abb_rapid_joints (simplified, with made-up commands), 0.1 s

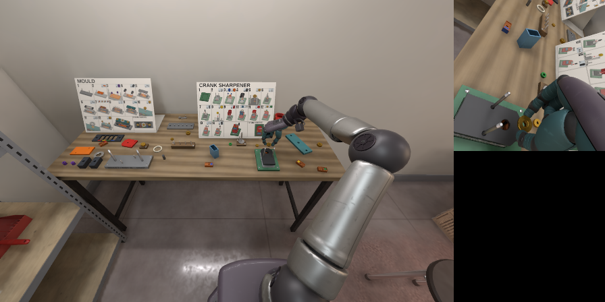R joints 38 52 43 63 5 71 -88, 628 -50 868, -1 0 -100, 22 98 0, 10, tips 15 30 124, 16 63 126, 7 45 63, -10 43 56, -22 42 51. Torso joints 529. Base. Head 0 45. Camera 24 153 1417, 71 0 -71, 0 -100 0
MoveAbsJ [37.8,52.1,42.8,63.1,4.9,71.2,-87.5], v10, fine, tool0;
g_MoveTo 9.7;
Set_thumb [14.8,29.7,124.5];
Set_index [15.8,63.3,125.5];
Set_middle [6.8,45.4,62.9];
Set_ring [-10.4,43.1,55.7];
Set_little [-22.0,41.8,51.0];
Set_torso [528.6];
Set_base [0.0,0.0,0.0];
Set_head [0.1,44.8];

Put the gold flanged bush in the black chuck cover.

MoveAbsJ [37.5,54.4,43.5,63.9,3.2,72.9,-93.2], v150, fine, tool0;
g_MoveTo 0.0;
Set_thumb [15.7,39.6,121.7];
Set_index [16.5,54.5,123.1];
Set_middle [6.8,44.6,63.6];
Set_ring [-10.2,42.6,55.8];
Set_little [-21.5,41.3,51.6];
Set_base [0.1,0.1,0.0];
